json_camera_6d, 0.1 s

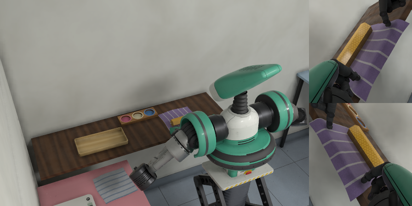R 316 160 2100, -13 62 78, -80 -53 29, 56, tips 15 -2 125, 15 95 126, 6 44 75, -10 40 67, -21 39 59. L 131 213 2030, -10 61 79, -13 78 -61, 60, tips 15 6 124, 15 -95 127, 6 -44 74, -10 -40 66, -21 -39 60. Base. Camera 1403, 0 -80 -61
{"right": {"position": [0.316, 0.160, 2.100], "rotation": [-0.587, 0.584, -0.560, -0.799, -0.528, 0.287], "gripper": 0.056, "thumb": [0.015, -0.002, 0.125], "index": [0.015, 0.095, 0.126], "middle": [0.006, 0.044, 0.075], "ring": [-0.010, 0.040, 0.067], "little": [-0.021, 0.039, 0.059]}, "left": {"position": [0.131, 0.213, 2.030], "rotation": [0.987, 0.163, -0.003, -0.131, 0.779, -0.613], "gripper": 0.060, "thumb": [0.015, 0.006, 0.124], "index": [0.015, -0.095, 0.127], "middle": [0.006, -0.044, 0.074], "ring": [-0.010, -0.040, 0.066], "little": [-0.021, -0.039, 0.060]}, "base": [0.000, 0.000, 0.000]}

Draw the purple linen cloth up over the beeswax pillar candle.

{"right": {"position": [0.314, 0.161, 2.102], "rotation": [-0.592, 0.580, -0.559, -0.789, -0.560, 0.254], "gripper": 0.052, "thumb": [0.015, 0.002, 0.125], "index": [0.015, 0.091, 0.126], "middle": [0.006, 0.044, 0.075], "ring": [-0.010, 0.039, 0.066], "little": [-0.022, 0.039, 0.059]}, "left": {"position": [0.131, 0.214, 2.033], "rotation": [0.986, 0.166, -0.004, -0.138, 0.808, -0.572], "gripper": 0.056, "thumb": [0.015, 0.001, 0.124], "index": [0.015, -0.099, 0.125], "middle": [0.006, -0.044, 0.074], "ring": [-0.010, -0.040, 0.066], "little": [-0.021, -0.039, 0.060]}, "base": [0.000, 0.000, 0.000]}
